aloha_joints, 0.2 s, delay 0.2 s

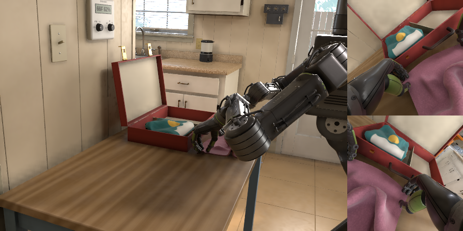R joints 42 40 -75 129 13 -90 87, 387 -101 17, 4 10 -99, 99 -11 3, 22, tips 15 28 124, 21 65 125, 4 65 125, -13 66 122, -28 69 109. L joints 44 42 -73 124 18 -77 74, 415 96 16, 4 -9 -99, -99 10 -4, 10, tips 15 -35 123, 21 -60 125, 4 -61 125, -12 -56 122, -27 -58 109. Torso joints 447. Base. Camera 99 1202 461, 36 -89 -27, -92 -39 4
[0.773, 0.740, -1.281, 2.173, 0.315, -1.347, 1.296, 0.11, 0.015, -0.035, 0.123, 0.021, -0.060, 0.125, 0.004, -0.061, 0.125, -0.012, -0.056, 0.122, -0.027, -0.058, 0.109, 0.731, 0.703, -1.304, 2.256, 0.223, -1.570, 1.514, 0.23, 0.015, 0.028, 0.124, 0.021, 0.065, 0.125, 0.004, 0.065, 0.125, -0.013, 0.066, 0.122, -0.028, 0.069, 0.109, 0.447, 0.000, 0.000, 0.000]

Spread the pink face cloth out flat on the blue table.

[0.765, 0.742, -1.284, 2.178, 0.309, -1.349, 1.300, 0.15, 0.015, -0.032, 0.124, 0.021, -0.061, 0.126, 0.004, -0.061, 0.125, -0.012, -0.062, 0.122, -0.027, -0.064, 0.109, 0.726, 0.701, -1.308, 2.255, 0.220, -1.570, 1.517, 0.01, 0.017, 0.046, 0.119, 0.021, 0.056, 0.123, 0.004, 0.061, 0.124, -0.013, 0.061, 0.122, -0.028, 0.063, 0.109, 0.447, 0.000, 0.000, 0.000]
